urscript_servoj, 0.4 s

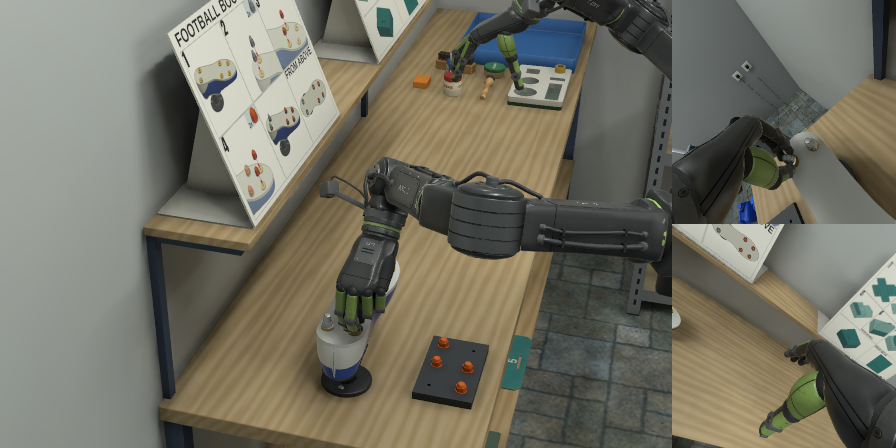R joints 102 52 -66 112 -103 99 -124, 469 -213 361, 0 0 -100, 100 0 0, 96, tips 15 -12 123, 21 106 124, 4 106 125, -13 107 122, -28 104 102. L joints 105 37 -116 91 77 -101 139, 515 301 147, 0 1 -100, -3 -100 -1, 9, tips 14 -33 125, 24 -58 125, 6 -56 125, -10 -42 59, -22 -41 54. Torso joints 407. Base. Camera 21 1531 1074, 34 -80 -49, -92 -39 0
servoj([1.7795, 0.9060, -1.1517, 1.9563, -1.7938, 1.7285, -2.1646]) # right
rq_move(0) # right
set_thumb([0.015, -0.012, 0.123]) # right
set_index([0.021, 0.106, 0.124]) # right
set_middle([0.004, 0.106, 0.125]) # right
set_ring([-0.013, 0.107, 0.122]) # right
set_little([-0.028, 0.104, 0.102]) # right
servoj([1.8302, 0.6533, -2.0250, 1.5943, 1.3470, -1.7709, 2.4247]) # left
rq_move(230) # left
set_thumb([0.014, -0.033, 0.125]) # left
set_index([0.024, -0.058, 0.125]) # left
set_middle([0.006, -0.056, 0.125]) # left
set_ring([-0.010, -0.042, 0.059]) # left
set_little([-0.022, -0.041, 0.054]) # left
set_torso([0.407])
set_base([0.000, 0.000, 0.0000])

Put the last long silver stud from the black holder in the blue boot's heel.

servoj([1.8290, 0.6606, -2.0259, 1.6075, 1.3316, -1.7560, 2.4062]) # left
rq_move(255) # left
set_thumb([0.015, -0.040, 0.123]) # left
set_index([0.023, -0.054, 0.124]) # left
set_middle([0.006, -0.054, 0.124]) # left
set_ring([-0.011, -0.042, 0.059]) # left
set_little([-0.021, -0.040, 0.054]) # left
set_base([0.000, 0.000, 0.0006])
